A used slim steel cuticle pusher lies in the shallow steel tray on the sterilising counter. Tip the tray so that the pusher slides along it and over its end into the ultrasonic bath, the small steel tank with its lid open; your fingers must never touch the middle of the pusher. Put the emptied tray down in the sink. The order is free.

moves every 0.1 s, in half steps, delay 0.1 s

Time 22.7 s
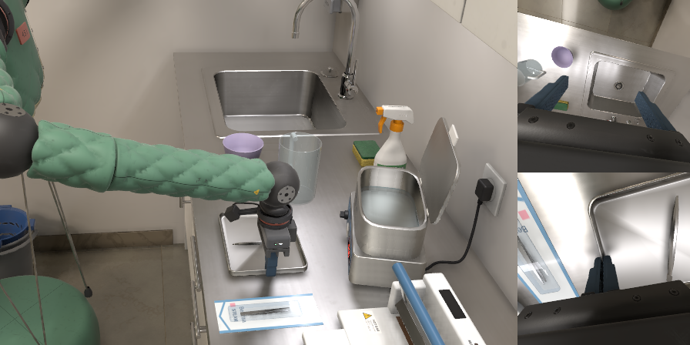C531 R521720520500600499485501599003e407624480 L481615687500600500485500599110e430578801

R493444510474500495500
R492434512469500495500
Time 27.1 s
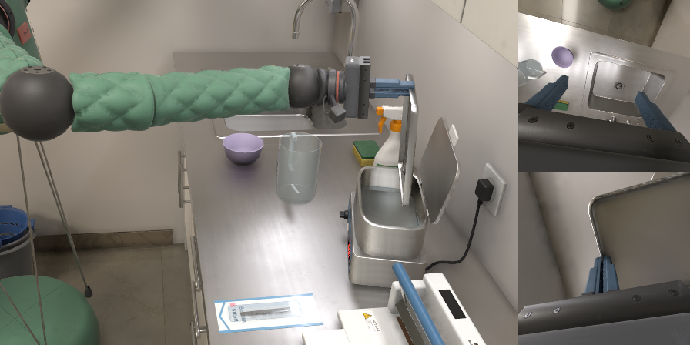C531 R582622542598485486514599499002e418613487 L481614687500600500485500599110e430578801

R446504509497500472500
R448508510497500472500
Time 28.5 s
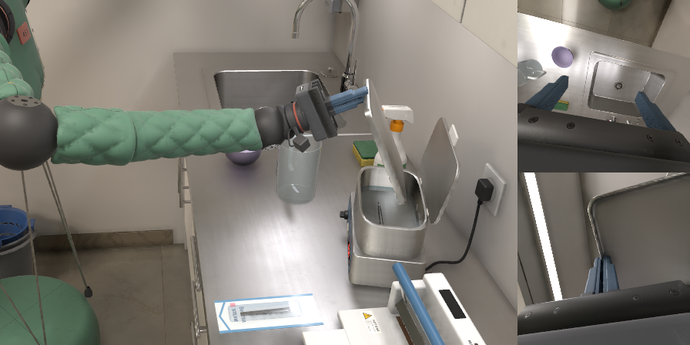C531 R565626548589456488544590494002e413621484 L481614687500600500485500599110e430578801

R510484572503500523500e540470524
R511478593504498530500e551462534
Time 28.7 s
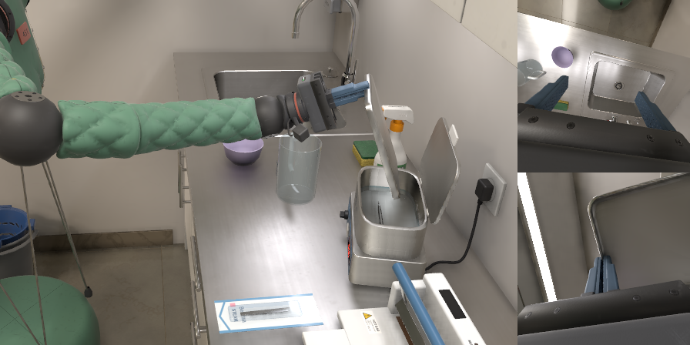C531 R566625555593465488535594495002e417618486 L481614687500600500485500599110e430578801

R513476604504500535500e558456541
R509476607503500537500e565450551
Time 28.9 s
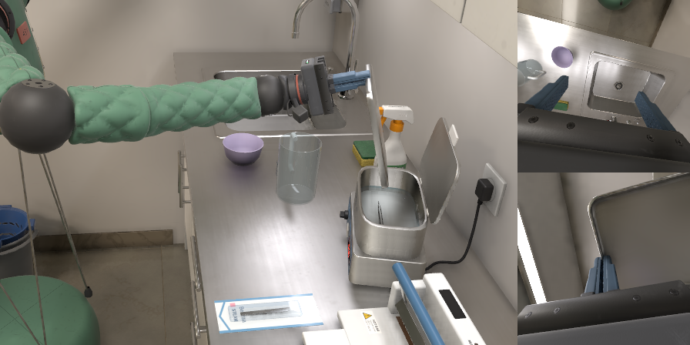C531 R568623566597478487522597497002e422613489 L481614687500600500485500599110e430578801

R509476607503502537500e569450557
R507480608506502536500e572444565
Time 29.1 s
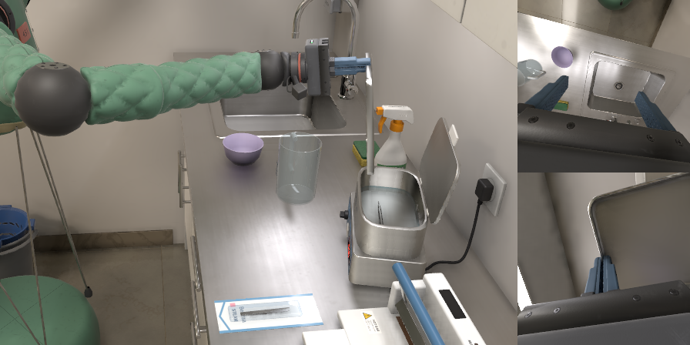C531 R569622575598488487511599498002e424610492 L481614687500600500485500599110e430578801

R503486606506502536500e569440570
R501494606505504537500
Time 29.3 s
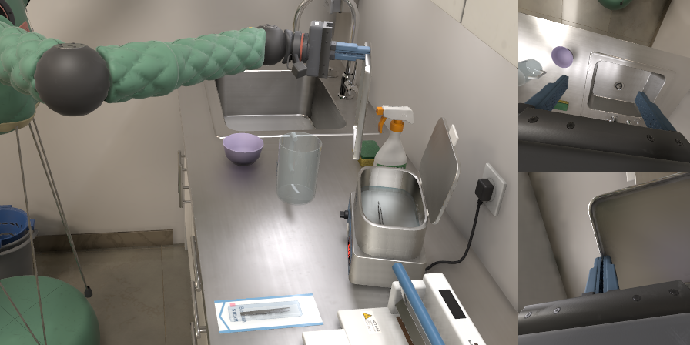C531 R570620590599506486494600500002e434601501 L481614687500600500485500599110e430578801

R499500605505506537500
R496508603506506536500e569456585
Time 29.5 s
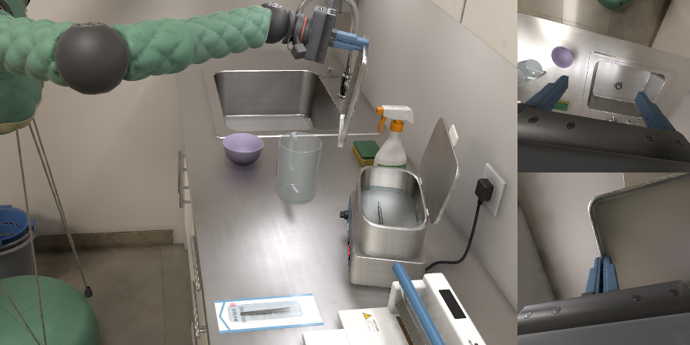C531 R570620601597520484480598503002e441595509 L481614687500600500485500599110e430578801

R494520602506506536500e569460592
R490530601508508536500e569470596
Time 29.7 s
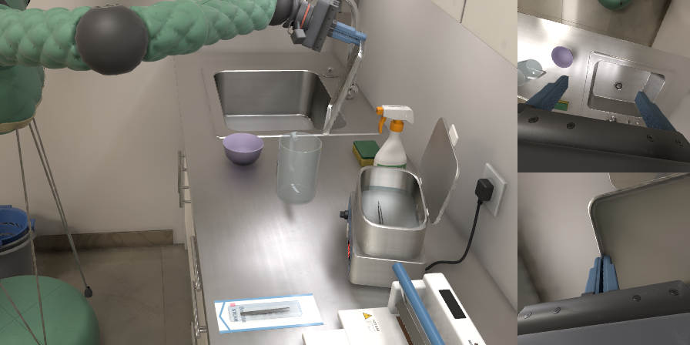C531 R570622609594530483470595505002e444593513 L481614687500600500485500599110e430578801

R488538600508512536500e569482601
R487546599509512535500e568494603
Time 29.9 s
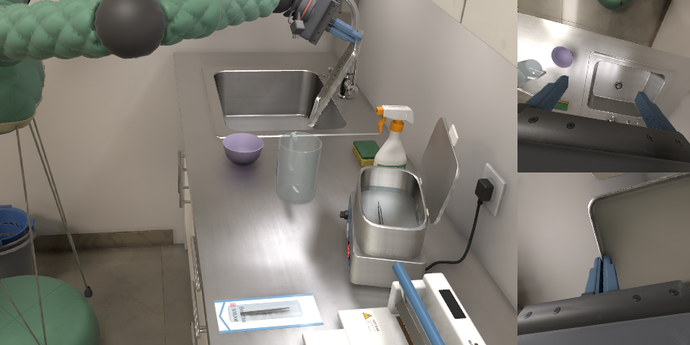C531 R570626620588543481458590509002e451588522 L481614687500600500485500599110e430578801

R484554596510514533500e565504601
R483558593510514533500e562512602
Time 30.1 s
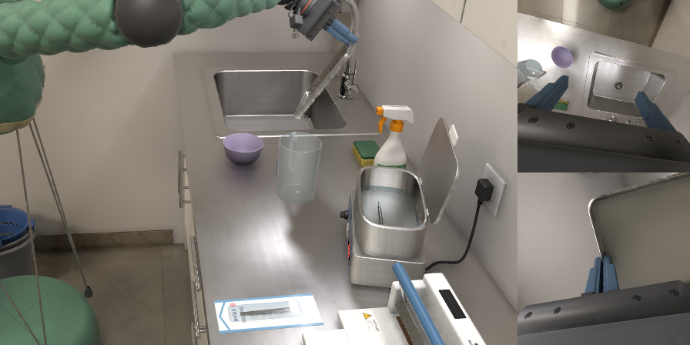C531 R568634633578558477445582516002e460587537 L481614687500600500485500599110e430578801

R480562590510516531500e560522601
R479566587509518528500e556530600
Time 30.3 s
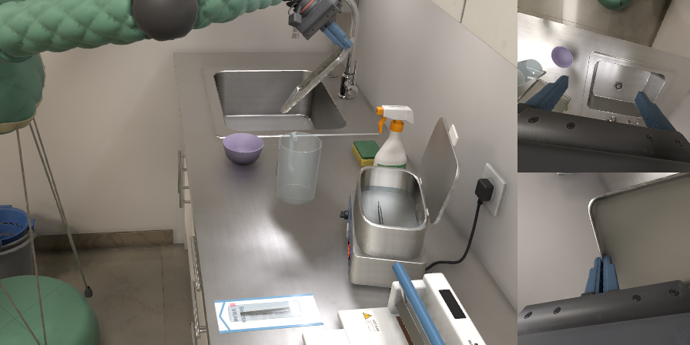C531 R567641643569568475436574523002e466588547 L481614687500600500485500599110e430577801

R478566584510518526500e552536600
R478570584511520525500e548546598
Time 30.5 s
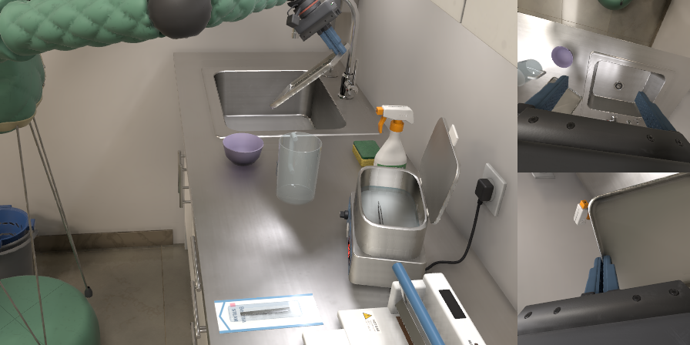C531 R565649652560575473431566530002e471591556 L481615687500600500485500599110e430577801

R476574583512522523500e545552596
R476574579513522521500e540556592
